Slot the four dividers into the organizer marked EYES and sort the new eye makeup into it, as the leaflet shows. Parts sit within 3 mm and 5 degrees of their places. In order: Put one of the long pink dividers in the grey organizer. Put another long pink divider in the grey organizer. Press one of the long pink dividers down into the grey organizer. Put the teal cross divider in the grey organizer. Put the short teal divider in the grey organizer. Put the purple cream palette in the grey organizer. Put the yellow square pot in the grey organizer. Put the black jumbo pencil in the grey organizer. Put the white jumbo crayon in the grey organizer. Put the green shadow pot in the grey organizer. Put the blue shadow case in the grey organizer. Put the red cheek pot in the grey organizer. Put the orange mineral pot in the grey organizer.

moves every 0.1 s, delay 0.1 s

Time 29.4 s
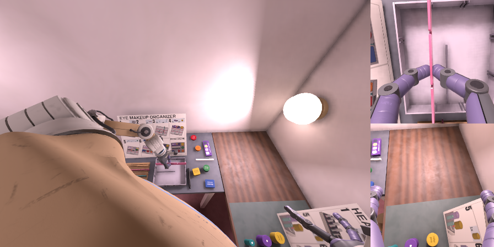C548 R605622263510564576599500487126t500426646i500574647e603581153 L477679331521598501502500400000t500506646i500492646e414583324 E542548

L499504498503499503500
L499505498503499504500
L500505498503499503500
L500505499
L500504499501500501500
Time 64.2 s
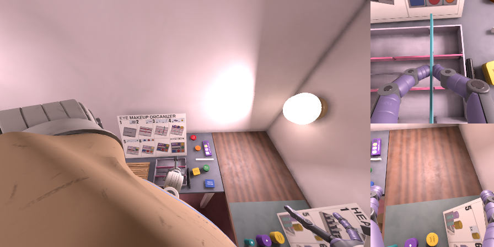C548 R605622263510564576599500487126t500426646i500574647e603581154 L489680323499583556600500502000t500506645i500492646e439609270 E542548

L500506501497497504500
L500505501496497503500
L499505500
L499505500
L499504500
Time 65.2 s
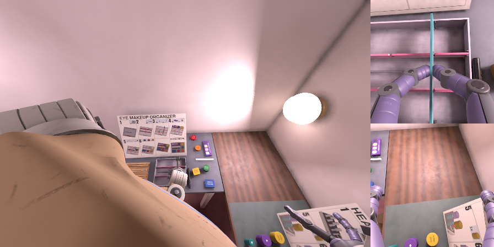C548 R605622263510564576599500487126t500426646i500574647e603581154 L489685324492585552600506506000t500506645i500492646e445610271 E542548

L498503501
L498504500
L499505500501500500500
L499506499
L499507499502500500500
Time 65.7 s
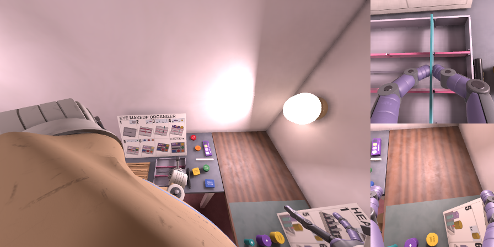C548 R605622263510564576599500487126t500426646i500574647e603581154 L489687324492585552600506506000t500506645i500492646e445610271 E542548

L498507499503500500500
L499507499503501500500
L499507499502501500500
hold
hold
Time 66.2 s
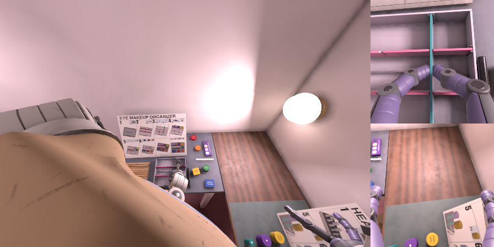C548 R605622263510564576599500487126t500426646i500574647e603581154 L489691324492583556600506506000t500506645i500492646e447610270 E542548

hold
Lt500492497i500512495
Lt500497499i500504499
Lt500501500i500499500
Lt500503500i500497500
Lt500505500i500495500
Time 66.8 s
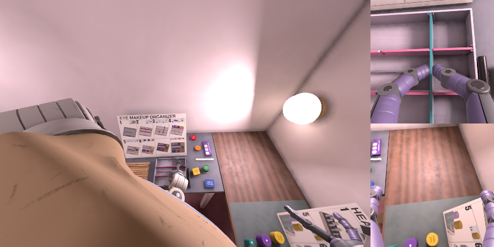C548 R605622263510564576599500487126t500426646i500574647e603581154 L489691324492583556600506506000t500507645i500491646e447610270 E542548

Lt500510500i500491500
Li500490500
Lt500506501i500489501
Li500491501
Li500493501
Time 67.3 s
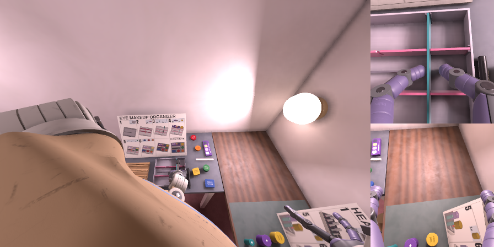C548 R605622263510564576599500487126t500426646i500574647e603581154 L489691324492583556600506506019t500518646i500482646e447610270 E542548

L498498500
L498491499
L498483499i500501501
L492477498501504500500i500504500e481498501
L485475497502509500500t500497500i500505500
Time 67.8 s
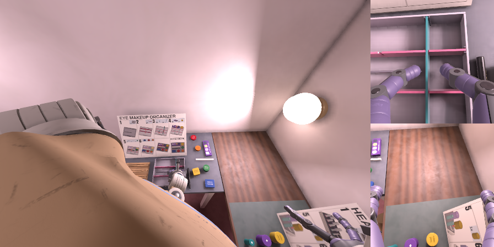C548 R605622263510564576599500487126t500426646i500574647e603581153 L488688324492583556600506506025t500518646i500477647e445610269 E542548

L476482495502514499500i500505500
L472490494502517499500i500505500
L470495494502519499500i500502499
L471496494502519499500t500494498i500507497
L470495493501520499500t500498499i500503499
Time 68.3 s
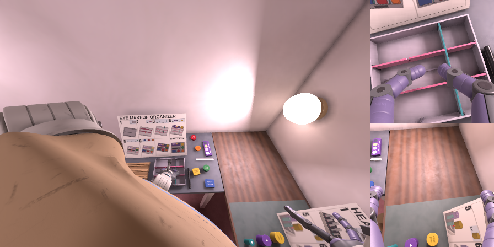C548 R605622263510564576599500487126t500426646i500574647e603581154 L478680321507581558598505481015t500515646i500483647e423605272 E542548

L470495493501519498500t500495498i500507498e451471525
L470495493501519498500t500494498i500510497
L470496493501520498500t500503501i500498501
L470496493501520498500i500495503
L470497493501519498500i500493503
